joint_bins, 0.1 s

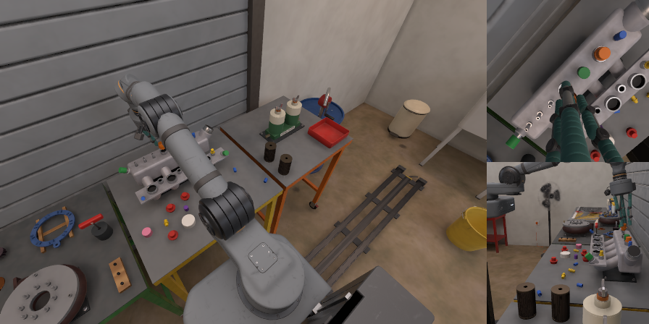R joints -2 -1 60 46 -29 75 -14, 771 -12 1056, 18 -12 -98, -5 -99 11, 27. Torso joints 885. Base. Camera 2 121 1716, 52 -40 -76, -61 -79 0

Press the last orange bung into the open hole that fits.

128 128 132 125 128 127 128 2 128 128 128 128
